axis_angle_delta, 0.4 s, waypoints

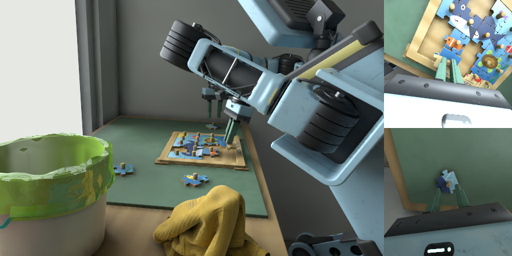R 633 -254 69, 0 -1 -100, 66 76 -1, 33. L 406 27 71, 17 18 -97, 76 -65 1, 10. Base. Camera -9 836 348, 55 -79 -26, -81 -58 4

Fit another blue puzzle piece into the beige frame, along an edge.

right position: 0.0 0.0 0.0
left position: 0.0 -0.1 -1.0; rotation: -0.38 -0.07 -0.92 0.4; gripper: 0.0
base: 0.0 0.0 0.0
